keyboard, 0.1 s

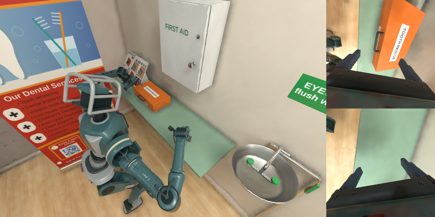R 110 813 563, 18 88 44, 36 -47 80, 110. L -259 738 1029, 33 91 24, 74 -41 54, 110. Base. Camera 935, -3 69 73, 100 4 0

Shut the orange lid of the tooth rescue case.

esc
